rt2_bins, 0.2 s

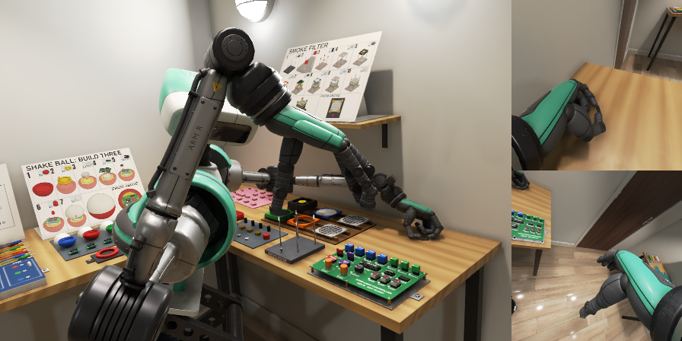R 299 -434 327, 0 -1 -100, 100 0 0, 96, tips 15 -12 123, 21 106 124, 4 106 125, -13 107 122, -28 104 102. L 725 97 -2, -12 -55 -82, -97 24 -3, 6, tips 18 -31 107, 18 -61 108, 6 -43 74, -10 -40 66, -21 -39 59. Base. Camera 190 -928 486, 5 98 -21, 99 -7 -9

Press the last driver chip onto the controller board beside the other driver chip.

0 128 128 128 128 128 128 0 128 128 128 128 128 128 128 128 128 128 128 128 128 128 128 128 127 128 128 128 128 249 128 127 127 129 130 127 128 128 126 128 128 126 128 128 126 128 128 128
